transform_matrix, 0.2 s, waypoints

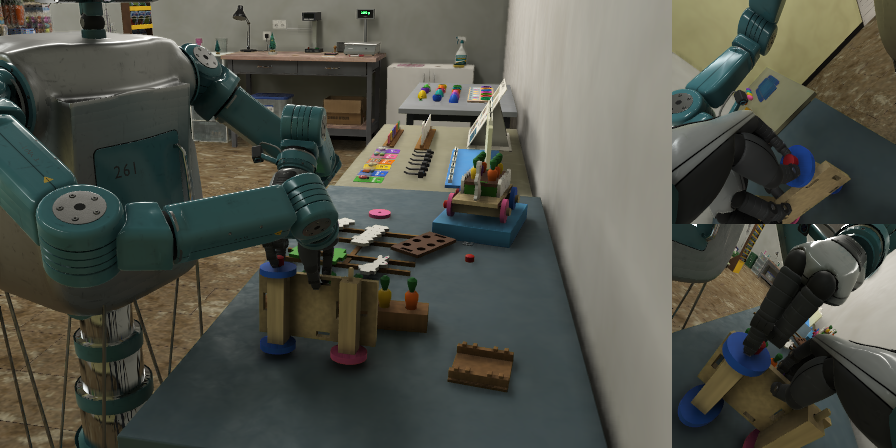R 438 41 975, -8 19 -98, -25 95 21, 5, tips 17 41 122, 23 62 126, 6 59 125. L 380 14 1016, 3 -5 -100, -22 97 -6, 6, tips 16 -32 124, 16 -61 125, 7 -45 62. Base. Camera 909 -825 1403, -43 85 -32, 89 45 0
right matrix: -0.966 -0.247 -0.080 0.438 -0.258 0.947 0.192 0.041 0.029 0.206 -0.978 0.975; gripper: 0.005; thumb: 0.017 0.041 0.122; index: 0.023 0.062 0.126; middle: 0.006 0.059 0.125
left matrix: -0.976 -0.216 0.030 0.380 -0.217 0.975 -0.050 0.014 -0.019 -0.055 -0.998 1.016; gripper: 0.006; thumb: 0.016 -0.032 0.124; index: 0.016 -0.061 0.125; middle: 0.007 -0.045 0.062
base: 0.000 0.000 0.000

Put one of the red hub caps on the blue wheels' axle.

right matrix: -0.966 -0.247 -0.081 0.438 -0.258 0.947 0.192 0.041 0.029 0.206 -0.978 0.975; gripper: 0.000; thumb: 0.018 0.048 0.120; index: 0.023 0.057 0.124; middle: 0.006 0.056 0.124
left matrix: -0.976 -0.216 0.031 0.380 -0.217 0.975 -0.050 0.014 -0.019 -0.055 -0.998 1.016; gripper: 0.000; thumb: 0.015 -0.035 0.124; index: 0.016 -0.058 0.125; middle: 0.007 -0.045 0.063
